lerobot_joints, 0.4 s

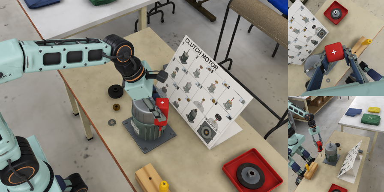R joints -2 -3 -4 114 -19 49 44, 481 -85 360, 35 -25 -90, -59 -81 0, 41. Torso joints 307. Base. Camera 140 -520 1130, 33 52 -79, 84 -54 0
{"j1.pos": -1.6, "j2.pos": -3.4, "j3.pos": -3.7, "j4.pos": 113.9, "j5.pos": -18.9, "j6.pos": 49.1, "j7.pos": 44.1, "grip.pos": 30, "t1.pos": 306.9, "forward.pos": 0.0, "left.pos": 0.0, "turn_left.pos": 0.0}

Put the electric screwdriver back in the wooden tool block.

{"j1.pos": -8.2, "j2.pos": -3.8, "j3.pos": -11.9, "j4.pos": 119.2, "j5.pos": -26.1, "j6.pos": 50.6, "j7.pos": 65.1, "grip.pos": 21, "t1.pos": 306.9, "forward.pos": 0.0, "left.pos": 0.0, "turn_left.pos": 0.0}
